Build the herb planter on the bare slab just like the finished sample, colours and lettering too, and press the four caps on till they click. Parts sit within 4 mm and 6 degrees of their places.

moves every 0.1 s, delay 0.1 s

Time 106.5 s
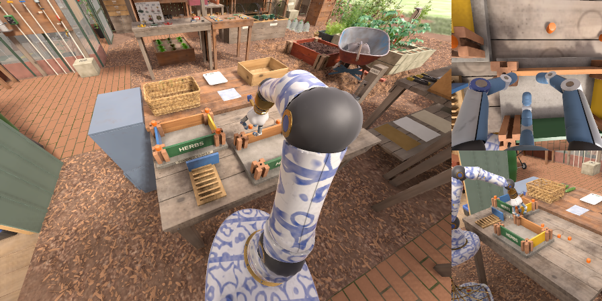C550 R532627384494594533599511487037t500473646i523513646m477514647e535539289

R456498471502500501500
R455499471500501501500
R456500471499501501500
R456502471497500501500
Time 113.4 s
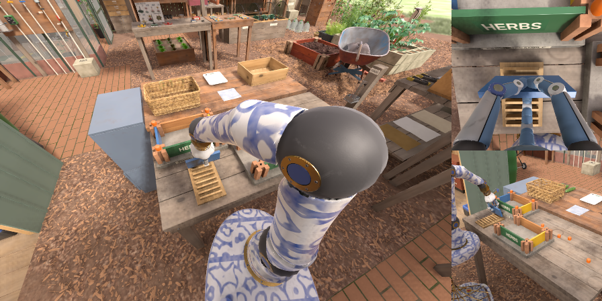C550 R476635349486593535597519487007t500494646i506504646m482511647e529535272

Rt500508496
hold
hold
R499495500499495498500t500511494i487492492m515490492
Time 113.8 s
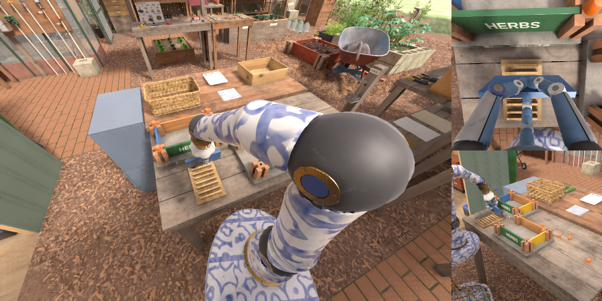C550 R477633347486593535597519487006t500494646i506504646m482511647e530535269

R498490500499490497500t500517489i479488484m524485485
R497486499498486496500t500522485i474485478m529482479
R496483499497483496500m529482479
R496482500497482495500
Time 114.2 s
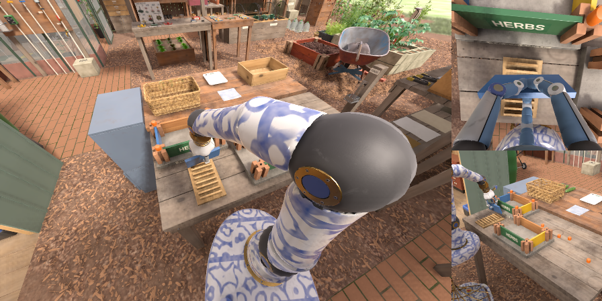C550 R476629347486594532599515500005t500495646i505504645m483511647e531535269

R497482500497482495500
R497482499497483495500
R496483499497483495500
R495484500498482496500
